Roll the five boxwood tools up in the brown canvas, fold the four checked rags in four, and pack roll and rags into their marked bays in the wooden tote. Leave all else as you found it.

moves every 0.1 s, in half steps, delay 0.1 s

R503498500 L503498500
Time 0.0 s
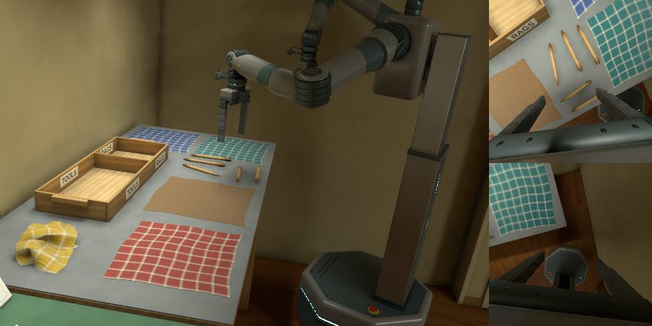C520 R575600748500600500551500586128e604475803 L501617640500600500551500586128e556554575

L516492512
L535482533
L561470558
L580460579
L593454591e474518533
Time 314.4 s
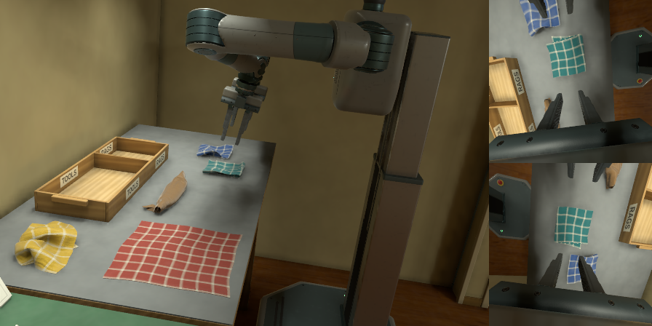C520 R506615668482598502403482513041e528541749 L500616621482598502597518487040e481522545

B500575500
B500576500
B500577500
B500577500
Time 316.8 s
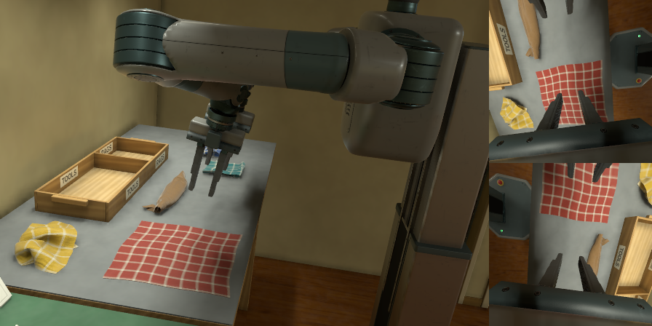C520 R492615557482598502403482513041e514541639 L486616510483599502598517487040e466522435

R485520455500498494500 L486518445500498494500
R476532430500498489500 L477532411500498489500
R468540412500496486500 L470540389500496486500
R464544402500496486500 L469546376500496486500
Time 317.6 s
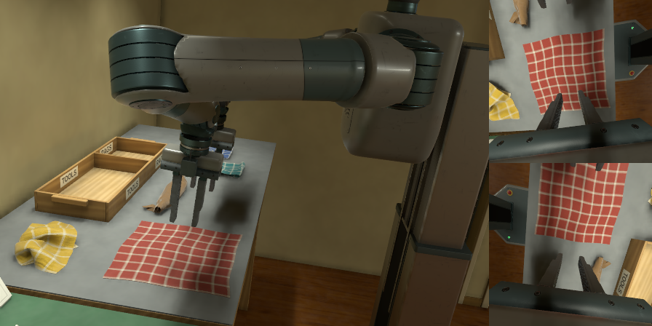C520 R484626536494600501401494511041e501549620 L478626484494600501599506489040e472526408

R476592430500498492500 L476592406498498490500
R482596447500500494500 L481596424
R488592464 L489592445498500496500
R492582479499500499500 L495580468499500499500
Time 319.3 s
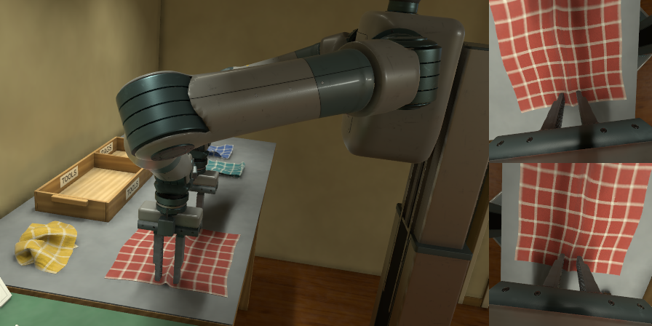C520 R479652523500600500400500510031e498564603 L473651467500600500600500490030e479539395

R496500502500500500495 L496502502500500500496
R496502502 L496502502
R496500502499500501495 L496502502500500500494
hold
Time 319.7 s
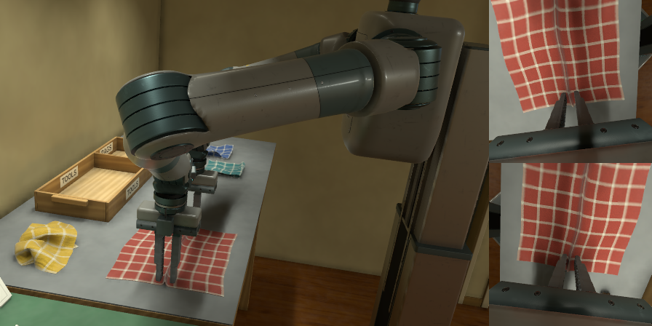C520 R478652523500600501400500510020e498564603 L473651467500600500599500490020e479539395

R497500503500500500495 L496502502500500500496
R497502503
R494502503500500500497 L496502502500500500497
hold
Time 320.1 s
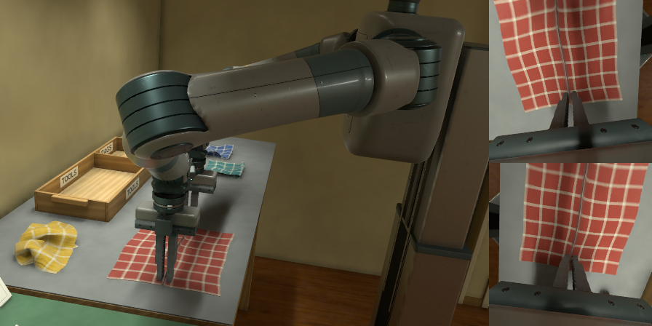C520 R478652523500600500400500510009e498564603 L472651467500600500599500490010e479539396

R494500503500500500495 L496502502500500500495
hold
R494500503 L496502502
hold
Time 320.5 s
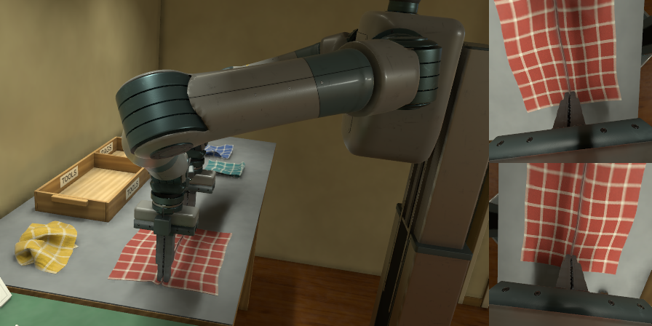C520 R477652524500600500400500509003e498564603 L471651467500600500600500490002e479539396

hold
hold
hold
R501478501 L500480500
R501454501 L500456500
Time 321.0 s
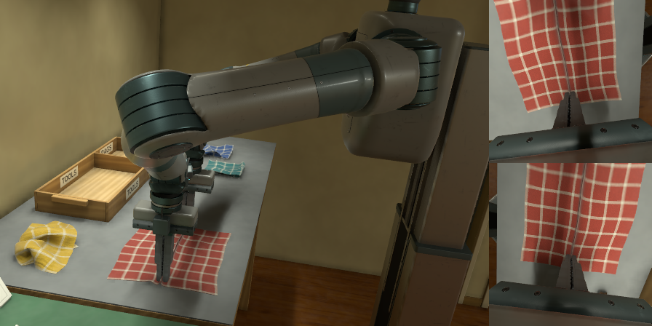C520 R476652524500600500400500509003e497564603 L471651467500600500599500490002e479539396

R501424501 L501426501
R503404503 L504402501
R504390501 L504390501e502430483
R504384501 L503384500500500500500e504424484
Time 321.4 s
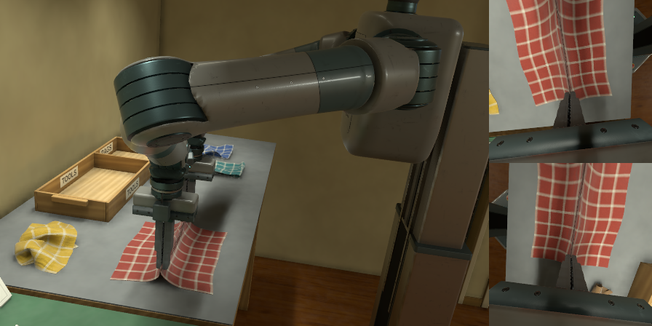C520 R476641524500600500400500510003e496559605 L471641467500600500600500490002e479534394

R503380503 L501378501
R500378503 L503378503500498500500
R493388507500494500500 L512388508500492500500
R485406513500486500500 L524406515499484499500
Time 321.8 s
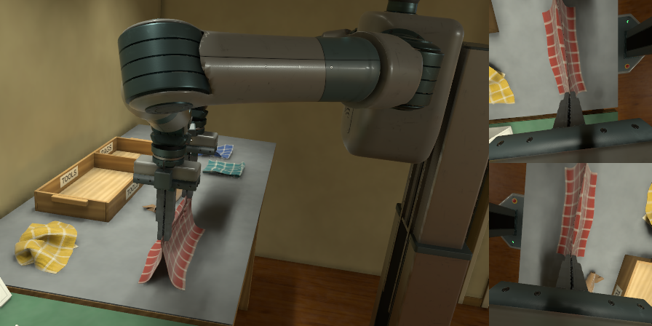C520 R476626524500600500400500509003e494550606 L470626467500600501600500490002e480522390

R478434518500472500500e493446510 L536434526499472499500
R469460521500460500500 L545460531499462499500
R464480524500452500500 L551480540500454500500
R461492526500448500500 L555490541500450500500
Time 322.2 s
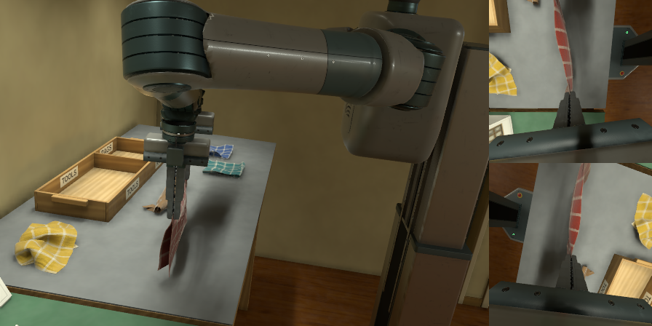C520 R472613526500600500400500495003e493541608 L475613471500600500600500505002e480516391

R458496527500448500500 L556496545500448500500
R458498524499448501500 L556498545500448500500e476510546
R458498521499448501500 L555498552500448500500e472510556
R462498517500448503500 L555500555501448499500e472510562
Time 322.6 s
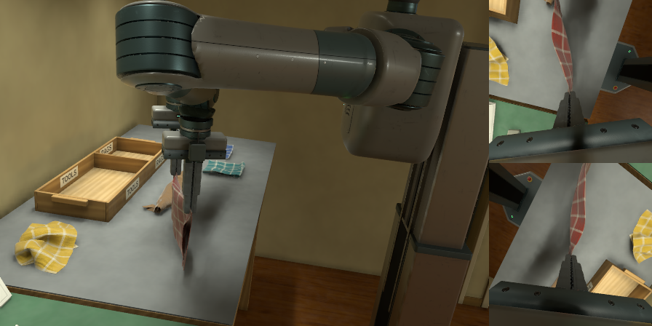C520 R466613530500600500405500469002e493538610 L483613477499600500595501531002e477517397

R464496512501448501500 L552498561501446499500e472518567
R466498509501448501500 L551500562501446499500e472520570
R466498506500448500500 L548500565500446500500
R466496504500448500500 L548498565500448500500
